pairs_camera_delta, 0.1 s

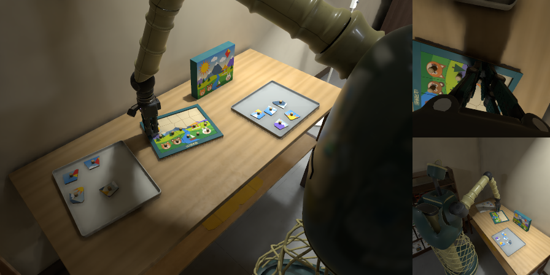R -225 -36 1217, 0 72 70, -48 -61 63, 11. Base. Camera 859, 0 -72 -69

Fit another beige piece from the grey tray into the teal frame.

position x=+0 y=+2 z=+2 rotation rx=-0.1 ry=-0.1 rz=+0.0 grip=+11 | base forward=+0 left=+0 turn_left=+0.0
